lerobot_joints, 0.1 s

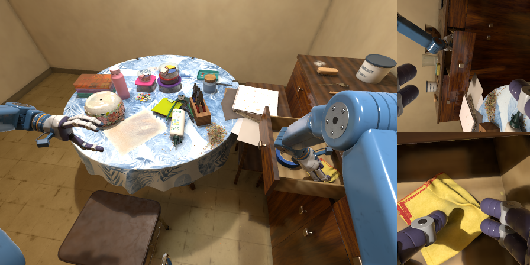R joints 112 -1 82 -66 -55 -125, 588 -391 883, 1 -75 -66, -100 0 -2, 32, tips 0 -25 145, 12 24 146, -12 24 146. L joints 129 56 69 23 -97 -128, 490 388 1057, 0 -96 -28, -8 27 -96, 91, tips 0 55 146, 12 -54 147, -12 -54 147. Torso joints 750. Head 9 47. Camera 158 12 1511, 66 10 -74, 15 -99 0
{"right_j1.pos": 112.3, "right_j2.pos": -1.4, "right_j3.pos": 81.9, "right_j4.pos": -66.0, "right_j5.pos": -54.8, "right_j6.pos": -125.4, "right_grip.pos": 26, "right_thumb_x.pos": 0.0, "right_thumb_y.pos": -25.2, "right_thumb_z.pos": 145.5, "right_index_x.pos": 11.5, "right_index_y.pos": 24.2, "right_index_z.pos": 146.5, "right_middle_x.pos": -11.5, "right_middle_y.pos": 24.2, "right_middle_z.pos": 146.4, "left_j1.pos": 129.3, "left_j2.pos": 56.5, "left_j3.pos": 68.9, "left_j4.pos": 23.1, "left_j5.pos": -96.8, "left_j6.pos": -128.0, "left_grip.pos": 72, "left_thumb_x.pos": 0.0, "left_thumb_y.pos": 54.8, "left_thumb_z.pos": 145.8, "left_index_x.pos": 11.5, "left_index_y.pos": -53.9, "left_index_z.pos": 146.7, "left_middle_x.pos": -11.5, "left_middle_y.pos": -53.6, "left_middle_z.pos": 146.7, "t1.pos": 750.2, "pan.pos": 8.6, "tilt.pos": 47.0}

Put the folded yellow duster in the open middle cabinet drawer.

{"right_j1.pos": 113.7, "right_j2.pos": -3.7, "right_j3.pos": 80.3, "right_j4.pos": -62.0, "right_j5.pos": -56.1, "right_j6.pos": -128.2, "right_grip.pos": 29, "right_thumb_x.pos": 0.0, "right_thumb_y.pos": -28.4, "right_thumb_z.pos": 145.5, "right_index_x.pos": 11.5, "right_index_y.pos": 27.2, "right_index_z.pos": 146.5, "right_middle_x.pos": -11.5, "right_middle_y.pos": 27.2, "right_middle_z.pos": 146.4, "left_j1.pos": 129.2, "left_j2.pos": 56.4, "left_j3.pos": 68.9, "left_j4.pos": 23.2, "left_j5.pos": -96.9, "left_j6.pos": -128.0, "left_grip.pos": 73, "left_thumb_x.pos": 0.0, "left_thumb_y.pos": 54.6, "left_thumb_z.pos": 145.7, "left_index_x.pos": 11.5, "left_index_y.pos": -53.5, "left_index_z.pos": 146.5, "left_middle_x.pos": -11.5, "left_middle_y.pos": -53.4, "left_middle_z.pos": 146.7, "t1.pos": 750.2, "pan.pos": 8.5, "tilt.pos": 47.0}
